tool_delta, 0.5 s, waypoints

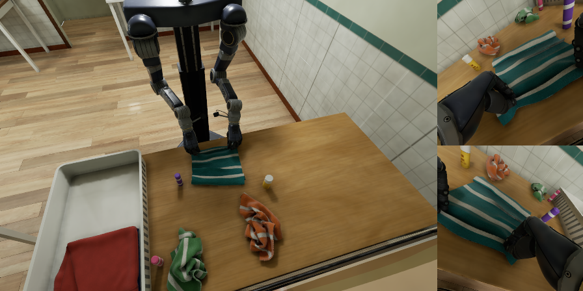R -127 908 631, 18 98 -3, 18 -7 -98, 0, tips 13 40 124, 21 44 123, 3 54 126, -12 47 122, -28 49 110. L 51 907 663, -16 98 -10, -18 7 98, 0, tips 15 -39 125, 20 -53 126, 4 -53 125, -12 -47 121, -28 -49 109. Base. Camera 1733, -1 80 59, 100 1 0

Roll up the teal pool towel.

R501482490493500499500t506532484i498488494m501489495r500500500l500500500 L501518489507500501500t504469485i499521491m501507497r500500500l500501501 B500500500
